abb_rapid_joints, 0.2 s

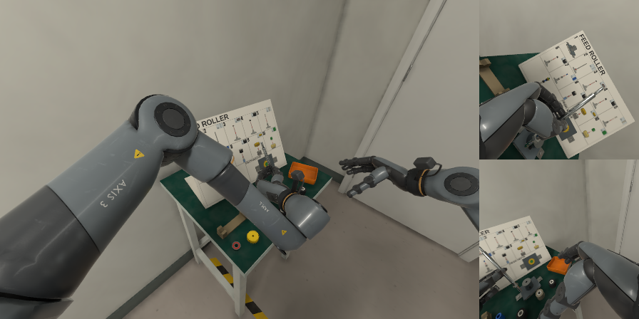R joints 5 54 7 102 -94 57 -151, 561 -250 186, 11 74 -66, 99 -15 0, 96, tips 17 -13 122, 29 106 123, 6 107 125, -18 107 121. L joints 105 16 -118 101 48 -98 -108, 603 -34 151, 98 -13 -12, -7 -91 40, 6, tips 17 -36 123, 24 -58 124, 6 -58 124, -14 -43 57. Torso joints 583. Base. Head 7 39. Camera 135 11 569, 77 10 -63, 13 -99 0
T_ROB_R: MoveAbsJ [4.8,54.5,7.4,102.5,-94.2,56.6,-151.4], vmax, fine, tool0;
T_ROB_R: g_MoveTo 96.0;
T_ROB_R: Set_thumb [16.8,-12.7,121.9];
T_ROB_R: Set_index [29.1,106.0,123.5];
T_ROB_R: Set_middle [5.6,107.0,124.6];
T_ROB_R: Set_ring [-18.0,106.8,121.1];
T_ROB_L: MoveAbsJ [104.6,15.6,-118.0,101.3,47.9,-97.9,-108.3], vmax, fine, tool0;
T_ROB_L: g_MoveTo 5.6;
T_ROB_L: Set_thumb [17.3,-36.1,123.4];
T_ROB_L: Set_index [24.5,-58.0,124.3];
T_ROB_L: Set_middle [5.6,-58.3,123.9];
T_ROB_L: Set_ring [-13.5,-42.5,56.8];
Set_torso [583.1];
Set_base [0.0,0.0,0.0];
Set_head [7.4,39.0];

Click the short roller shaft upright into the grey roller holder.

T_ROB_R: MoveAbsJ [4.6,54.2,7.3,102.4,-94.3,56.4,-151.7], vmax, fine, tool0;
T_ROB_L: MoveAbsJ [105.9,14.8,-123.2,101.5,40.9,-96.1,-110.5], vmax, fine, tool0;
T_ROB_L: g_MoveTo 0.0;
T_ROB_L: Set_thumb [18.0,-45.4,120.1];
T_ROB_L: Set_index [23.7,-52.7,122.6];
T_ROB_L: Set_middle [5.6,-54.8,122.4];
T_ROB_L: Set_ring [-13.3,-42.1,56.9];
Set_torso [586.1];
Set_base [-0.2,0.0,0.0];
